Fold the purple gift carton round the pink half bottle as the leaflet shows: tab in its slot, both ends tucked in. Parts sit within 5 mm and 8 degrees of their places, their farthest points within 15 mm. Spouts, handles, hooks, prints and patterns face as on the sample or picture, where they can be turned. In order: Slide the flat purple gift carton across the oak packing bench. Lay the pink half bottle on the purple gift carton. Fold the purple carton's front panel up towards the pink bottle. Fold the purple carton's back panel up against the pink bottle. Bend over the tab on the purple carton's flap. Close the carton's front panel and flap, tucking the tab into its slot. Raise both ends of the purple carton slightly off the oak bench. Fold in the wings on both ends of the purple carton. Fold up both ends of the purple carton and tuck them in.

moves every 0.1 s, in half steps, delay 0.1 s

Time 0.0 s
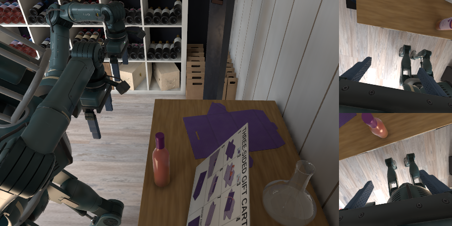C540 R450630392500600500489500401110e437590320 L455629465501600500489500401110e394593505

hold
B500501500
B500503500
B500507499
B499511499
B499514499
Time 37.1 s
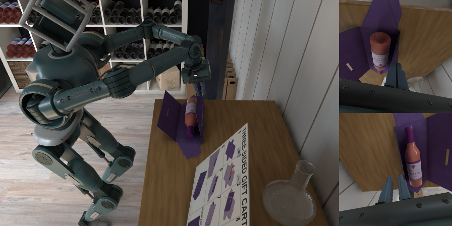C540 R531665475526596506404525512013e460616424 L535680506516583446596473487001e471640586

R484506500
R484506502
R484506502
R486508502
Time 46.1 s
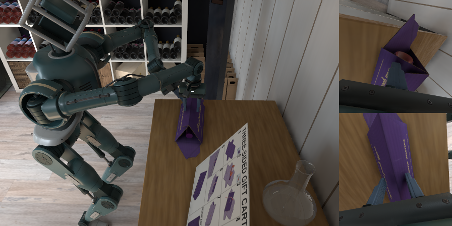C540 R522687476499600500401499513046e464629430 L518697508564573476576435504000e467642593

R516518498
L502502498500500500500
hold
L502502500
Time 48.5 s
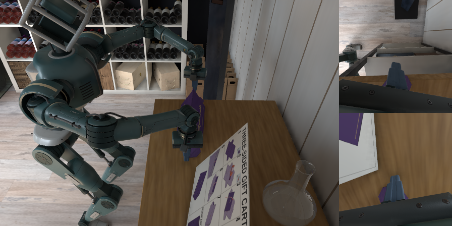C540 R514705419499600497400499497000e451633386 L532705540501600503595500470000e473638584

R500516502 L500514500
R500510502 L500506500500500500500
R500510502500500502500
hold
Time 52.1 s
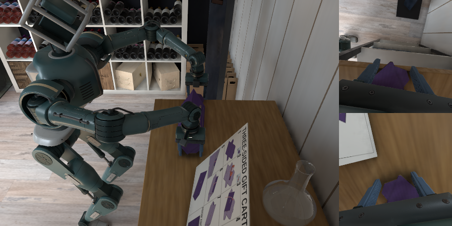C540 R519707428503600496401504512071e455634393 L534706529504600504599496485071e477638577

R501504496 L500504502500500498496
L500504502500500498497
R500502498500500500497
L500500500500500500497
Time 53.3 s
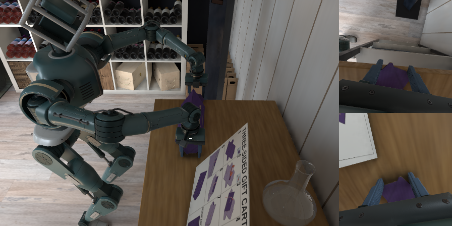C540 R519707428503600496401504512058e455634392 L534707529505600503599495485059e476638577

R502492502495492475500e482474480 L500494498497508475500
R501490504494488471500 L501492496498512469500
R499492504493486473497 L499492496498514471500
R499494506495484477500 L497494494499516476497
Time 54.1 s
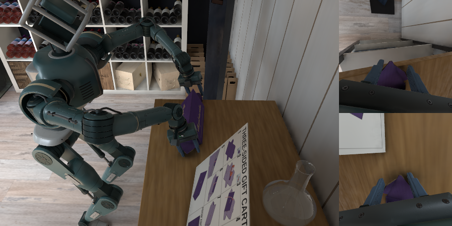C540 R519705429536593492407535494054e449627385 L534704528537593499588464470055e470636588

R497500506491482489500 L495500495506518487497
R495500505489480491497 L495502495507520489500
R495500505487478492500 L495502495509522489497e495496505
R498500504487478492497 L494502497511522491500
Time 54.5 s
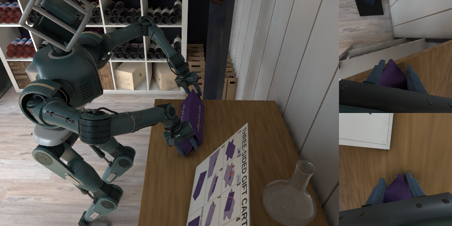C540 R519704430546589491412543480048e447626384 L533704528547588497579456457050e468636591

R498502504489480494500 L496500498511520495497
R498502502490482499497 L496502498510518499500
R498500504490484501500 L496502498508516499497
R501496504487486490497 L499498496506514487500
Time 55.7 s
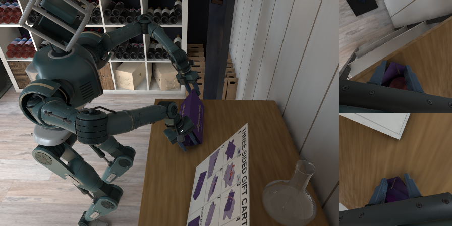C540 R519700434539592506416538460043e446625383 L532700523537592485569462438042e468634591

R500496516527508528497 L496494485482490534500
R500496516525510527500 L496496485483490534500e515504480
R500496516523514525509 L496496483484488532500
R499496520519516525500 L494494481488484531500
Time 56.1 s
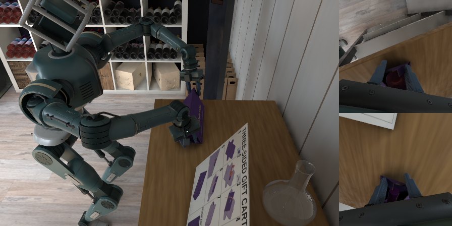C540 R518699438520595522408526472041e448630383 L531699520514595474581474448042e470636587

R499496520513516524513e521504525 L497494479494484528514
R506494515506508517500 L504494484500492518500
R515490506501500508500 L513492492501498508500
R520488503499496504500 L517488494501502504500
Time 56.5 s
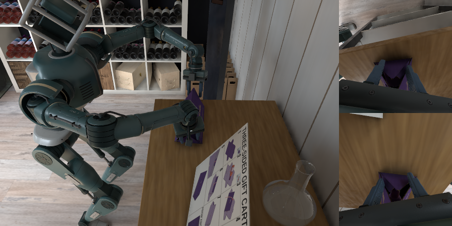C540 R519697441507595531402513482056e452632388 L531697516498595469589488456056e474636581

R518488500499496504500 L517488494502504502500
R510492499 L512494498
R504496501 L504498499
L500498500500500500500
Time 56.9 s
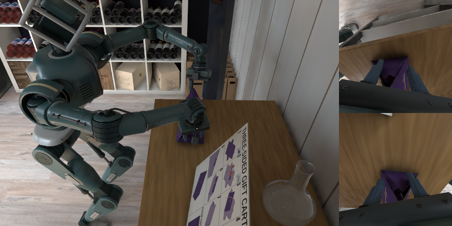C540 R522695441504595531403510480056e454633391 L533695515496595470588489455056e476636578

hold
L500500500
R504498502 L499500496
R509498507500498500500 L497498492500496500500
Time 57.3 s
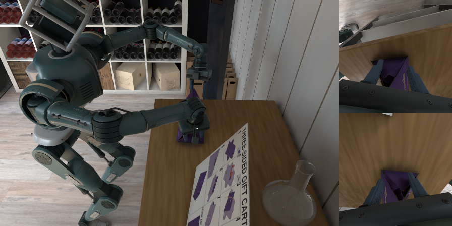C540 R522695442504595531403511480056e454632391 L533695515496595470588489455056e476636578

R508498513500496500500 L496498485
R506498519 L496498483
R503498521 L496498481
R503498521 L496498481
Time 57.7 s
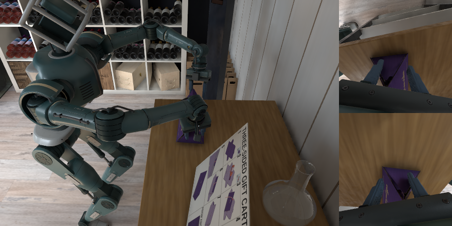C540 R524695444503595530403511478056e456633393 L533694513497595470589489456056e476636577

R504500515 L498500486
R503500508
hold
hold
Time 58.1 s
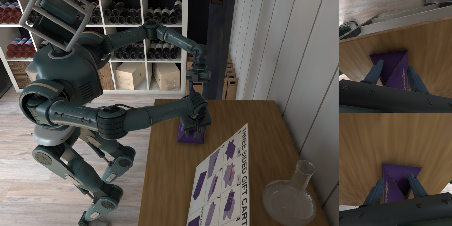C540 R524695447503595530403510478056e457633395 L533694510497595470589489456056e477635575

R495488479502502498500 L499488522498498500500
R486472456502506498514 L498472548498494498514
R469452442503514494500 L484450562495488495500
R456438448505520491500 L468436558491480493500
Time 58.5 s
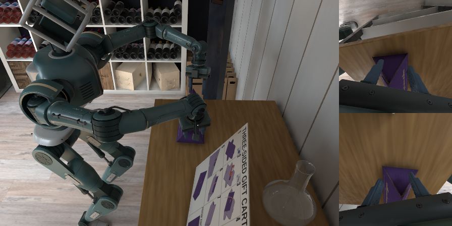C540 R522691441505595531403512481064e454631391 L532690517499595469590488459060e475635579

R451434455507522489500 L463434556489478491500
R453438462507520489500 L464440548491478491500e439480569
R464452469507518491500 L471452539493482493500
R473466478505514495500 L481464526495488495500
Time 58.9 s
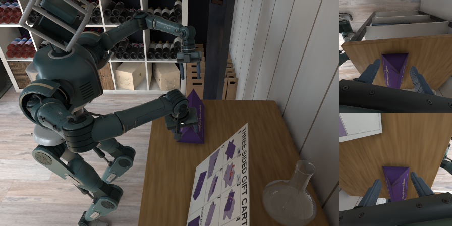C540 R512677432519592534402521497070e440625376 L525677528511592463594479474070e463631595

R485482488 L490482515
Re492492497
hold
hold
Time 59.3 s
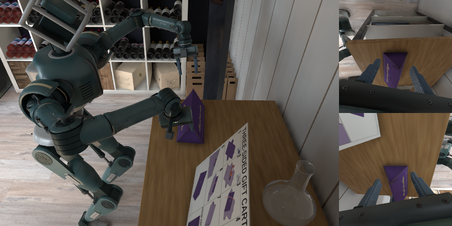C540 R510674430522591534403522502070e434623372 L523674530513591462595477478070e458630600

hold
hold
hold
hold
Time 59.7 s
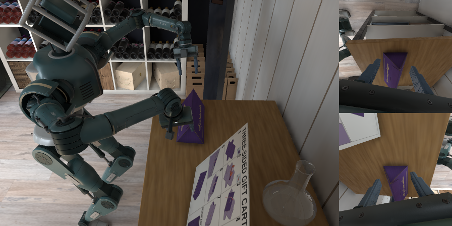C540 R510674430521591534403522502070e434623372 L523674530513592462595477478070e458630600

hold
hold
hold
hold
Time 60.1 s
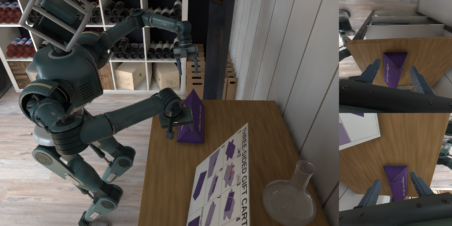C540 R510674430521591534403522501070e434623372 L523674530513592462595477478070e458630600

done
